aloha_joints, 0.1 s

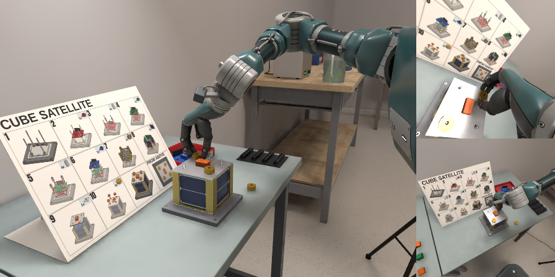R joints 106 45 -114 122 56 -82 106, 511 -132 126, 0 0 -100, 92 -40 0, 22, tips 15 28 124, 24 66 126, 6 65 126, -10 42 56, -22 42 51. Torso joints 630. Base. Camera 269 620 420, 26 -91 -31, -96 -27 -1
[1.847, 0.782, -1.989, 2.133, 0.977, -1.430, 1.856, 0.23, 0.015, 0.028, 0.124, 0.024, 0.066, 0.126, 0.006, 0.065, 0.126, -0.010, 0.042, 0.056, -0.022, 0.042, 0.051, 0.630, 0.000, 0.000, 0.000]

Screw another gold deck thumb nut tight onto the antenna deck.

[1.872, 0.934, -2.018, 2.164, 0.946, -1.114, 1.394, 0.25, 0.015, 0.027, 0.124, 0.024, 0.066, 0.126, 0.006, 0.066, 0.126, -0.010, 0.042, 0.056, -0.021, 0.042, 0.051, 0.630, 0.000, 0.000, -0.001]
